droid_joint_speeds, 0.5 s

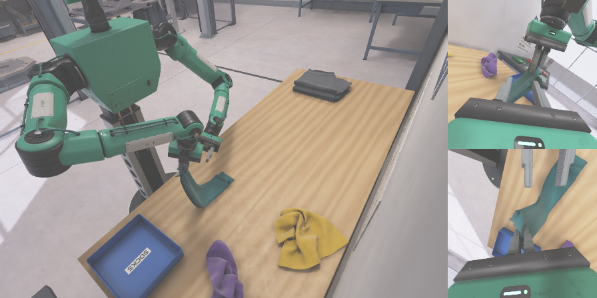R joints 88 27 -101 98 96 -92 125, 520 -113 1011, -24 -18 -95, 77 56 -30, 6. L joints 21 37 -58 110 153 -6 86, 506 -10 986, 46 -89 3, -83 -42 37, 44. Torso joints 749. Base. Camera 1081 -445 1646, -53 52 -67, 76 64 -10

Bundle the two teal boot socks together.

[0.00, 0.00, 0.00, 0.00, 0.00, 0.00, 0.00, 0.93, -0.04, -0.01, 0.03, 0.00, 0.02, 0.04, 0.02, 0.60, 0.000, 0.000, 0.000, 0.000]
